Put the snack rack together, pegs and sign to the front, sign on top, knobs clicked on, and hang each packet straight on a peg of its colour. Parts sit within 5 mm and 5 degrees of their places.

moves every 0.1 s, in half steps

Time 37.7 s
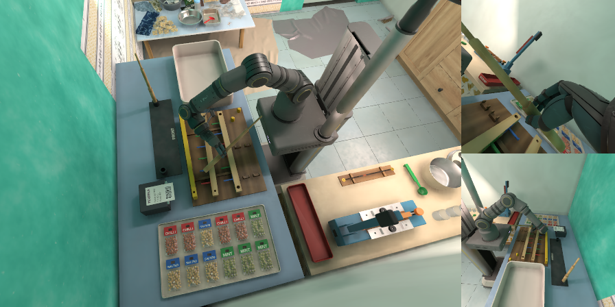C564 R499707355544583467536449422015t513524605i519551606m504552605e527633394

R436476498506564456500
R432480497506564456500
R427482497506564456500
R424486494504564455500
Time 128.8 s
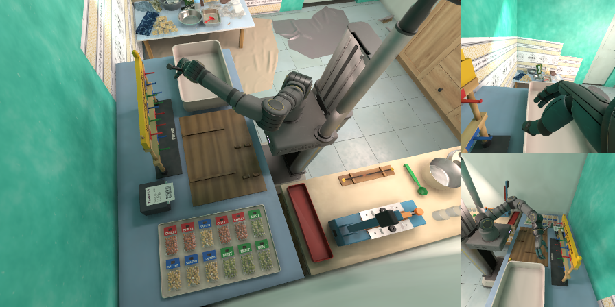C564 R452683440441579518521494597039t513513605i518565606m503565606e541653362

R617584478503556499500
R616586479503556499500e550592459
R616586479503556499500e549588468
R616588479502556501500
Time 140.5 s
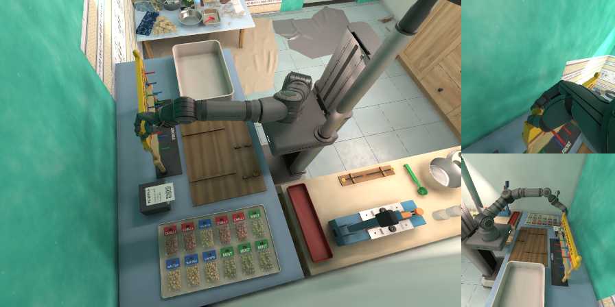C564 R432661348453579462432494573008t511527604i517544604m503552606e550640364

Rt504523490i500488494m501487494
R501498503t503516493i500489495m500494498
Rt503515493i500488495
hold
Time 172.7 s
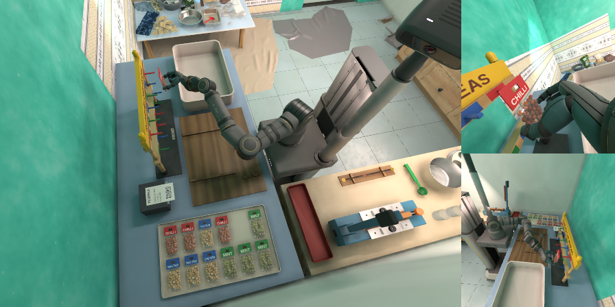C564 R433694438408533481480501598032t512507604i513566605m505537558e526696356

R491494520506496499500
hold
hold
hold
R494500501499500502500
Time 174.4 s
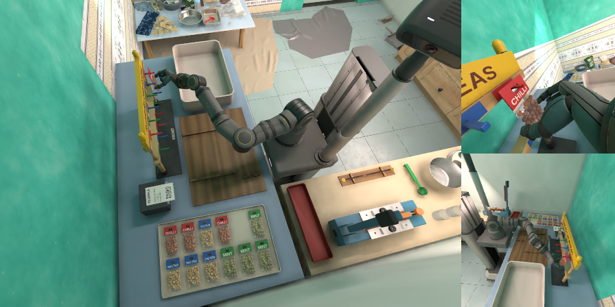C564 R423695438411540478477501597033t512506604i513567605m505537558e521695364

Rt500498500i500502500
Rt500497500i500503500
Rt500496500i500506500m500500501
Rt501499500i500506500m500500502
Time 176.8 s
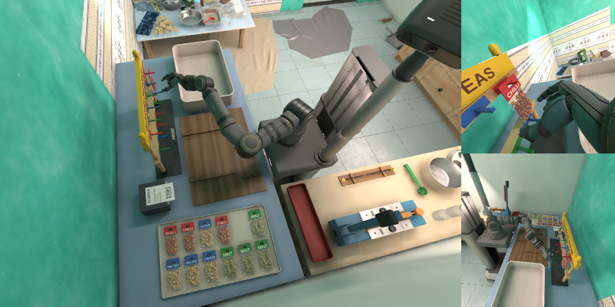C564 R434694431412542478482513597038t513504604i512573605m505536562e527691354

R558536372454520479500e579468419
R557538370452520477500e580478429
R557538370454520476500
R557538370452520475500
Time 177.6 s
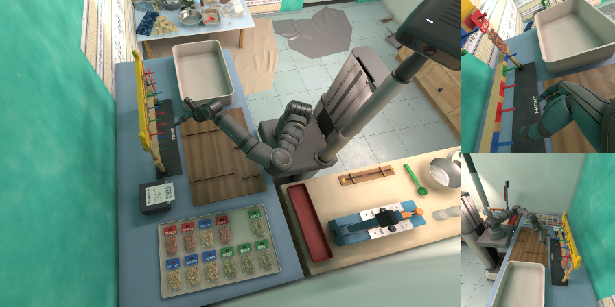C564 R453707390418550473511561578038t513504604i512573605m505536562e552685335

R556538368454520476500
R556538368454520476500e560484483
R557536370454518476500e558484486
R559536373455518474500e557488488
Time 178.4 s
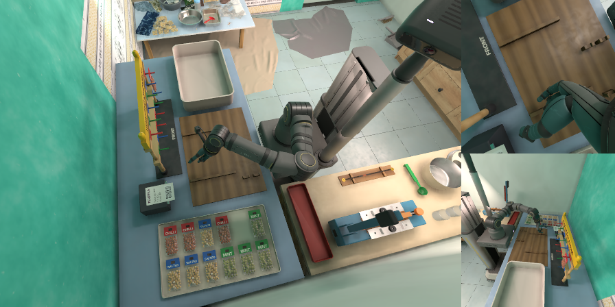C564 R473718348426556464544582537038t513504604i512573605m505536562e572680330

R570530379471512468500e543484500
R573528382475510466500e538486501
R574526384478508465500e530492501
R576524385481506463500
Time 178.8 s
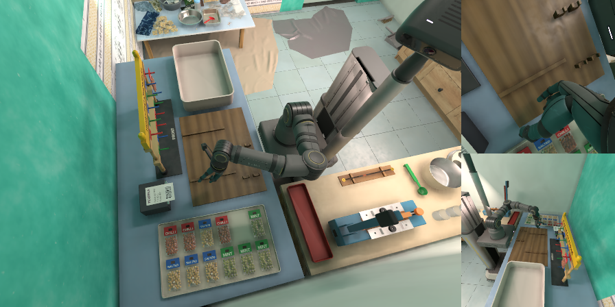C564 R485723328434563460560577522038t513504604i512573605m505536562e579677331

R579524384485506461500
R582522386486504459500
R584520388489502459500
R587518390493498457500e501490503
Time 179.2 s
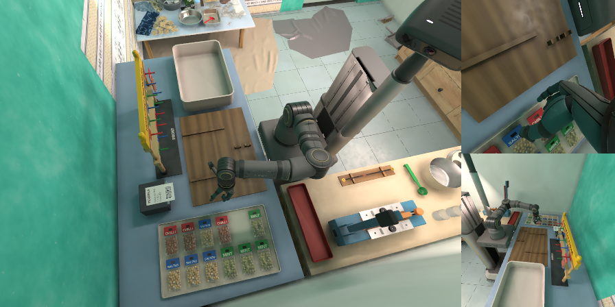C564 R499728309448573456576563514038t513504604i512573605m505536562e582675331

R587518390496496456500e494496501
R589518391497496454500e486500500
R589518391496496456500e478498500
R590518392494496455500e472504498
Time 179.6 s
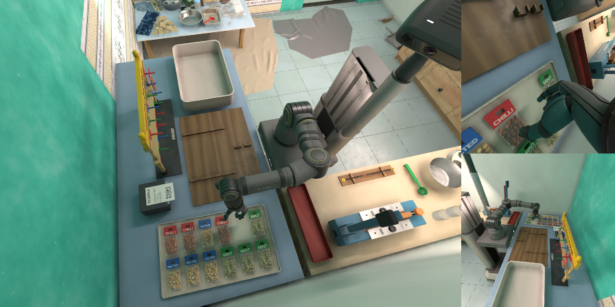C564 R514731291467583455589543515038t513504604i512573605m505536562e580674331

R590518392495494453500e465510498
R589518391495494453500e458518498
R589518391497494454500e451528498
R586518394496496456500
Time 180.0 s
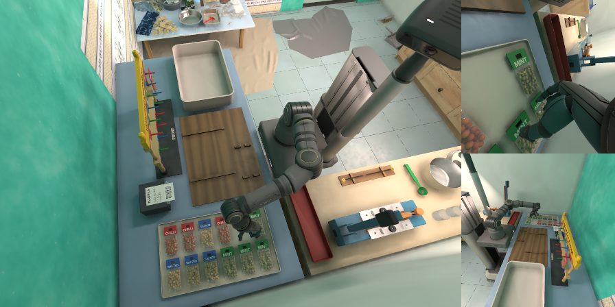C564 R530734274490588453596520517038t513504604i512573605m505536562e574677331

R582518401496496459500
R564514420496498466500
R547510442497498476500
R524504468497500486500
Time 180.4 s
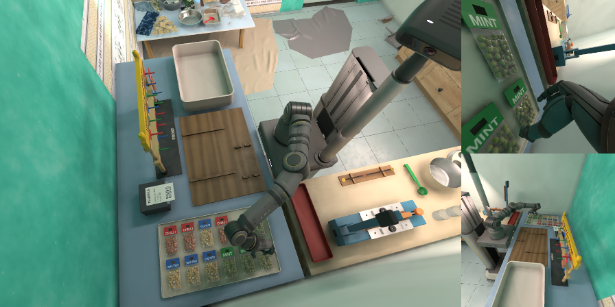C564 R542737260509587452598501519038t513504604i512573605m505536562e565683331

R513502485
R503500495498500496500
hold
hold
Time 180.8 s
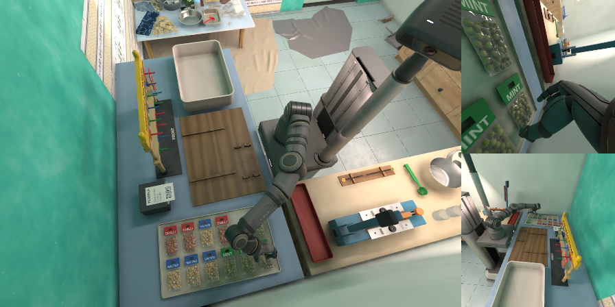C564 R544737257511587452598498519038t513504604i512573605m505536562e563684331

hold
R501510503
R502522504
R504532505
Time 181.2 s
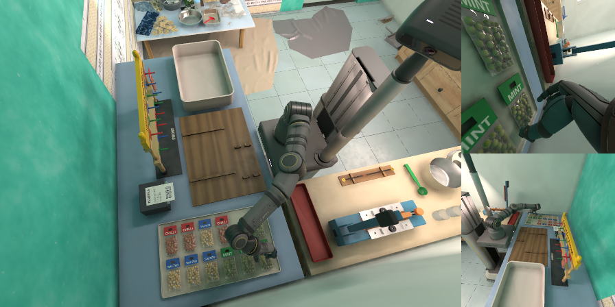C564 R544739258512587451598497519038t513504604i512573605m505536562e564685331

R502534504
R501528503
R499520502
R499512502
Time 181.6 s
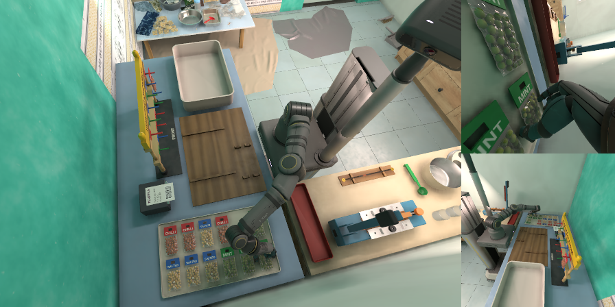C564 R544744258512587451598497519038t513504604i512573605m505536562e564687331

hold
Ri501500500
Rt502503500i501496500
Rt502506500i501494500
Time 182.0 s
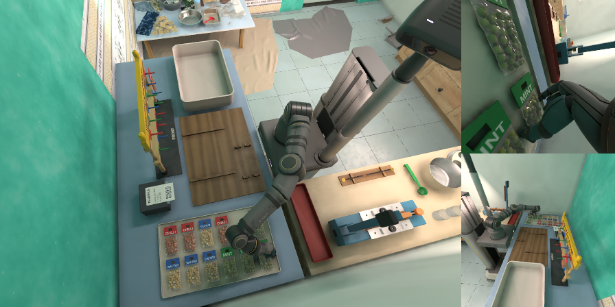C564 R544744258511586451598498519037t511505604i513572605m505536562e564687331

Ri500494500
Ri500494500
Rt502506500i500495500
Rt502501500i500499500
Rt502504500i500497500m500500499
Rt502504501m500500498
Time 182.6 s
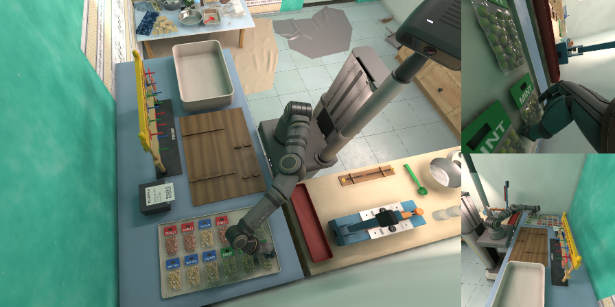C564 R544744258511586451598498519032t510507604i512567605m505537562e564687331

Rt502505501i500496500
Rm500500498
hold
hold
R500484500
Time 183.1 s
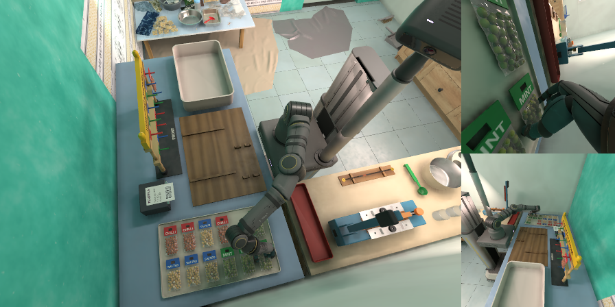C564 R544744258511587451598498519032t510507605i512567605m505537559e564687331

R497466505500500500500
R485450526502498508500
R470448555505498518500
R452454586507498529500
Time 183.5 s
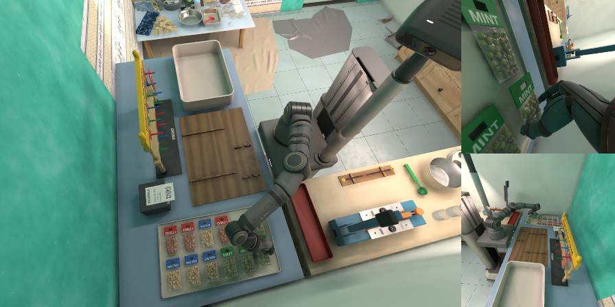C564 R541737262507588452598503520031t512508605i512567605m505537559e567682331

R440462607507498536500
R432470621508498542500e568442507
R429474626510498543500t499504500i501496500m500500499
R428476628511498544500
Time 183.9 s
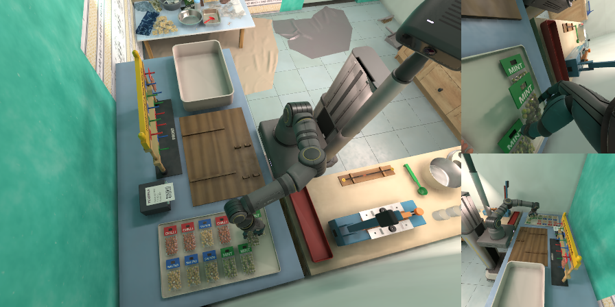C564 R530733281488589455595524521031t512508605i513567605m505537559e578673332

R428476628513498545500
R428478628512498547500e552490506
R428478628510498546500
R426480626511498544500
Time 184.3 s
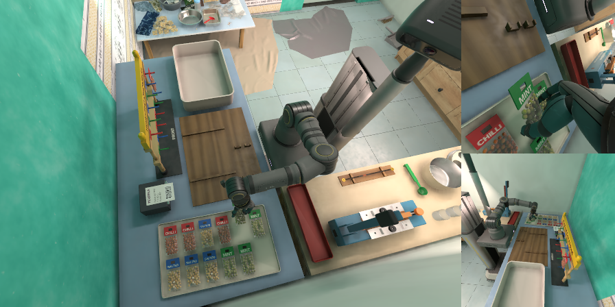C564 R518729301466585460586545523031t511508605i513567605m505537558e586670333

R426480626514496543500
R426480626515494542500
R426482626517492543500e512518496
R423484627519492540500e504522493
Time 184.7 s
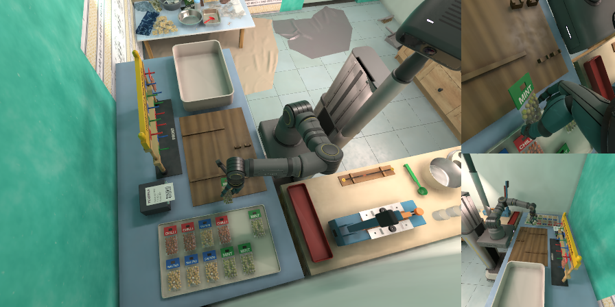C564 R506726320449578464573562530031t511508605i513567605m505537558e589670333

R422486626522490539500e492528490
R422488626524486536500e482524490
R422490626525484534500e473526489
R422492626527482531500
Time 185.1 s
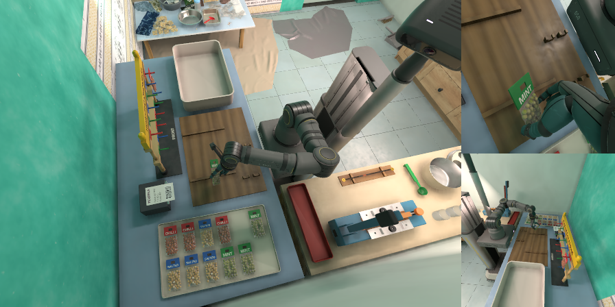C564 R493724340437571469557570543031t511508605i513567605m505537558e587674332

R419494626530480530500
R417496625534478528500
R417496625535476526500
R417498625539474524500e435526497
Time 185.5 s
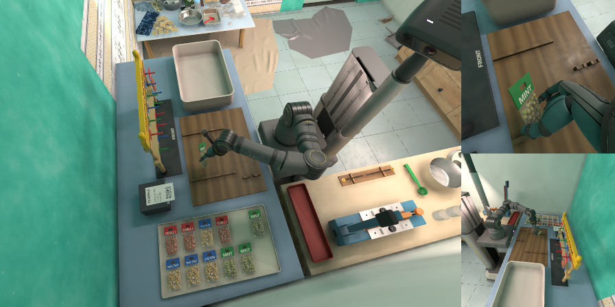C564 R480724360430566472540568561031t511508605i513567605m505537558e579677331

R417500625540472523500e431528499
R417502625544472520500e426532503
R416502624546472521500e422532508
R416504624547472520500e418526514
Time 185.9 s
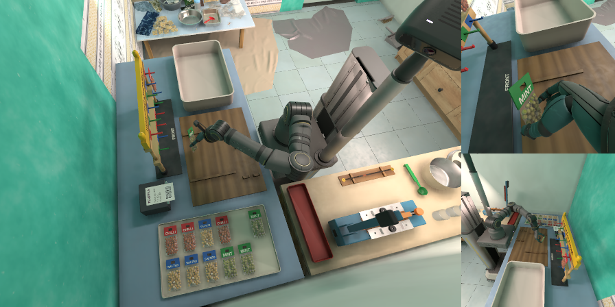C564 R466724379427563476521555581031t511508605i513567605m505537558e568681331

R416504624547470520500e413526521
R417504625547470520500e413530525
R417504625547470520500
R417504625547472520500
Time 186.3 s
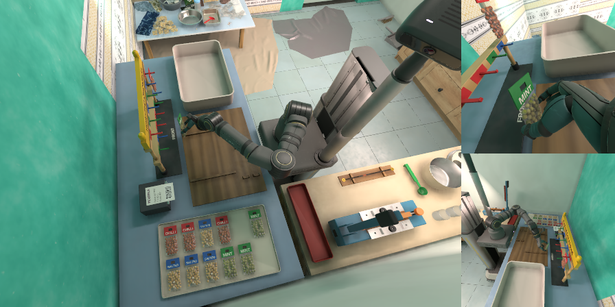C564 R453724398424561479502534594031t511508605i513567605m505537558e554685334

R417504625547472520500
R418504624547472520500
R423504617544474518500e415602568
R439504594536478515500
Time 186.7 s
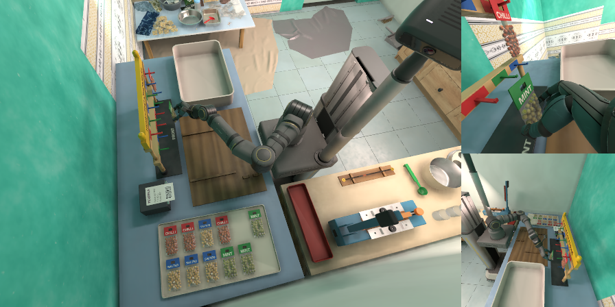C564 R440725418421558482485510598031t511508605i513567605m505537558e539694343

R457504567527484511500
R474502538
R487502520
hold
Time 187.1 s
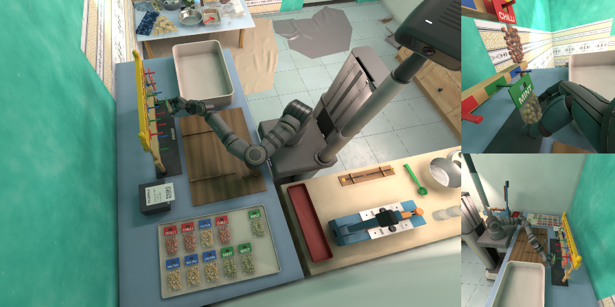C564 R435725424420557483479500598031t511508605i513567605m505537558e533704349

hold
hold
R496500502501498503500
R492500502
R484502502499498504500
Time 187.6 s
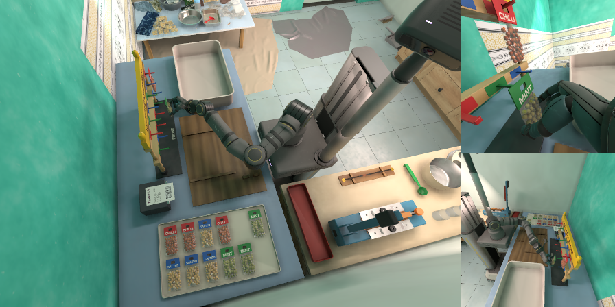C564 R435725424419556482479500598031t511508605i513567605m505537558e533705350

R477502501499498504500
R471504500501498503500
R466502496502498497500
R469502496504498491500
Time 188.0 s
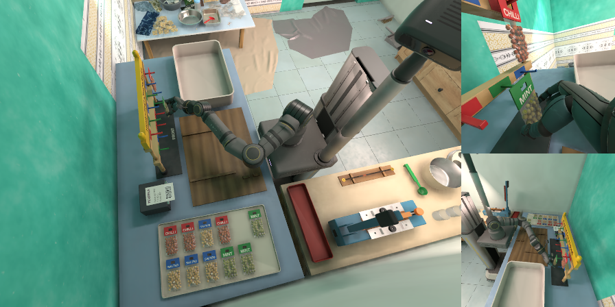C564 R431726424419555482478499597031t511508605i513567605m505537558e531705352

R475500495502500487500
R483500496502500487500
R489500498502500489500t502502500
Rt502499500i500502500m500500501
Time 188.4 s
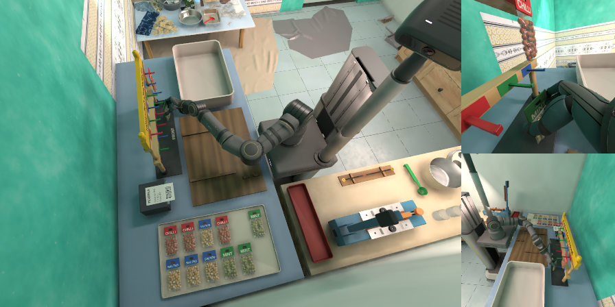C564 R427726423423561483478499597026t512511605i513563605m505537558e529701353

R497500501t501495500i499507500m500500503
Rt500493500i499511500m500500504
hold
Ri500505500
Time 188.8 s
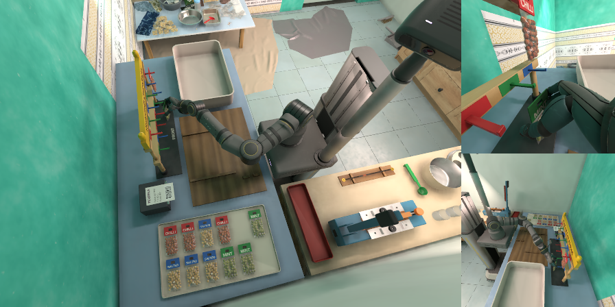C564 R427726423423562483477499597036t513506605i512573605m505536562e529701353

hold
hold
hold
hold
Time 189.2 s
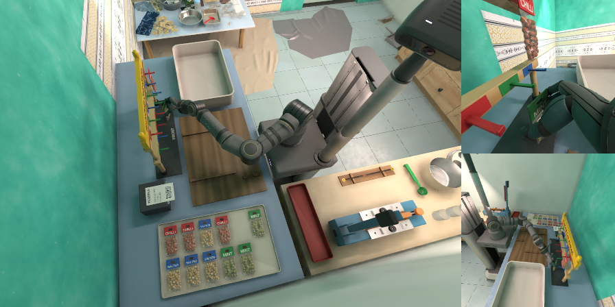C564 R427726423423562483477499597039t512504605i512575605m505536562e529701353

hold
hold
Rt500493500i500506500
Rt500491500i500509500
hold
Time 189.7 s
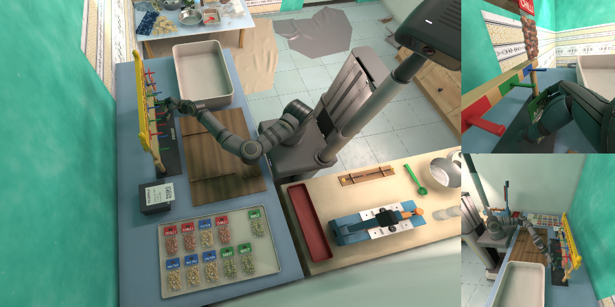C564 R427726423423562483477499597050t512497605i512582605m505536562e529701353

hold
R502500501500502500500
R505502503499504502500
R508506506499510504500
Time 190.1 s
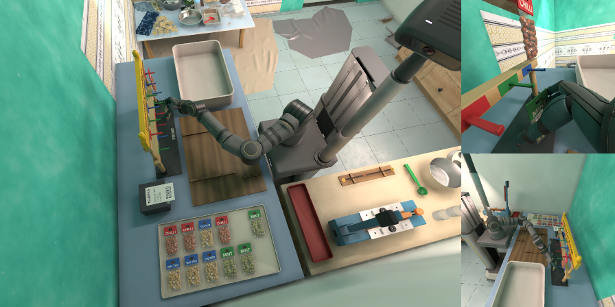C564 R428726423423562484478499598052t512495605i512584605m505536562e529701353

R510510510500516507500
R510514510500520510500t500504500i500496500
R507518507500524510500t500503501i500496501m500500499
R507524504500526510500t500501500i500499500m499500500
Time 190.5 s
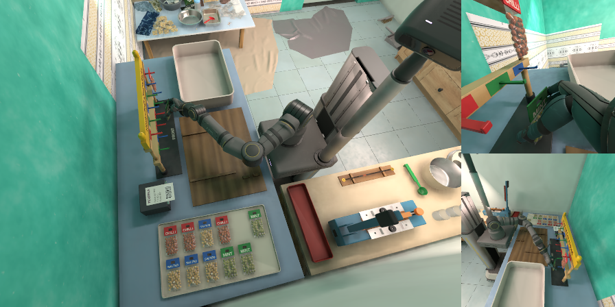C564 R429729425419558493490498599048t512497605i512580606m505537562e530702352

R504524501500526510500i500499500
R504526501500526510500t500502500i500498500m500500499
R503524499500524510500t500499499i500500499m501500500
R500520500500520510500t500499500i501500500e507516497
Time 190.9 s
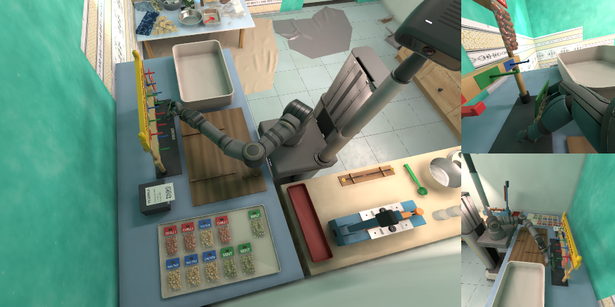C564 R430733425415553504504498600047t513498605i513579605m505536562e531700350

R500514500502516508500t500502500i500498500m500500499e504524501
Rt500501500i500499500m500500501e504522501
R502504501501506503500t500503500i500497500m500500499
Rm500500498
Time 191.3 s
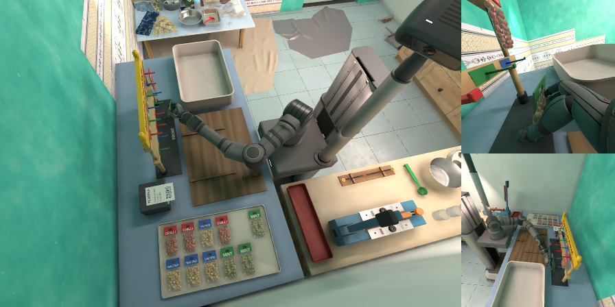C564 R430734426414551510510497600044t513500605i513577606m505536561e532703350

Rt500500499i500502500m500500501
hold
Rt500499500
hold
hold
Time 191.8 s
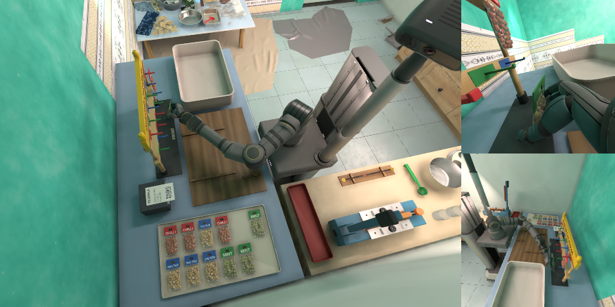C564 R430734426414551510510498599046t513499605i513579606m505536563e532704350

R499500502t500503500i500498500
Rt500504500i500496500
R496502502t500504500i500496500
R493504503t500502500i500498500m500500499
R491504503t500503500i500498500m500500498
